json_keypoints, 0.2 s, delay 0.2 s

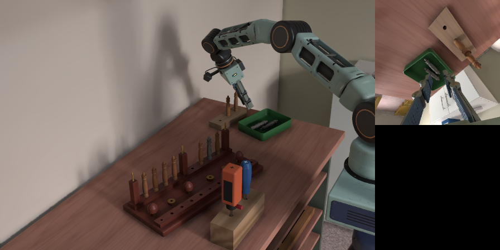R 570 -375 114, -29 -34 -90, 76 -65 0, 31. Base. Camera -139 1143 938, 47 -74 -48, -85 -52 -4
{"arm": {"points": [603.8, -335.1, 222.2, 550.4, -358.8, 114.4, 588.8, -392.0, 114.6]}, "base": [0.0, 0.0, 0.000]}

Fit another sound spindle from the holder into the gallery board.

{"arm": {"points": [610.1, -380.9, 260.0, 611.8, -356.0, 139.9, 623.6, -405.3, 140.5]}, "base": [-0.1, -0.1, 0.000]}
